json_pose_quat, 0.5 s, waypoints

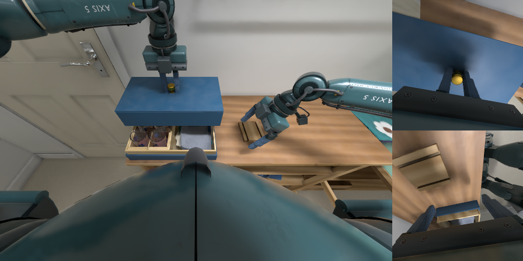R 377 -190 89, -1 42 -91, -100 -1 1, 110. L 478 82 204, 1 0 -100, 0 -100 0, 25. Base. Head 0 54. Camera 103 0 475, 59 0 -81, 0 -100 0
{"right": {"position": [0.377, -0.190, 0.089], "rotation": [0.151, -0.694, 0.687, 0.156], "gripper": 0.110}, "left": {"position": [0.478, 0.082, 0.204], "rotation": [0.001, -1.000, -0.002, -0.003], "gripper": 0.025}, "base": [0.000, 0.000, 0.000], "head": [-0.001, 0.942]}

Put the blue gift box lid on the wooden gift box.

{"left": {"position": [0.400, 0.087, 0.194], "rotation": [0.002, -1.000, -0.002, -0.002], "gripper": 0.000}}
